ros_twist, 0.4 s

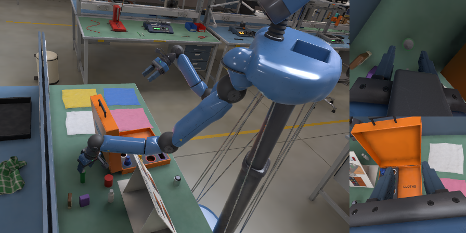R 609 -36 1251, 35 71 -62, 90 -44 1, 53. L 593 458 926, 34 -4 -94, -13 -99 0, 48. Base. Camera -118 1185 1978, 32 -76 -56, -85 -49 18

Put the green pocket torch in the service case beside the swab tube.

right_twist: {linear: {x: 0.000, y: 0.000, z: 0.000}, angular: {x: 0.00, y: 0.00, z: 0.00}}
right_gripper: {position: 0.053}
left_twist: {linear: {x: 0.005, y: -0.003, z: -0.012}, angular: {x: -0.01, y: 0.00, z: -0.04}}
left_gripper: {position: 0.048}
cmd_vel: {linear: {x: 0.000, y: 0.000}, angular: {z: 0.000}}
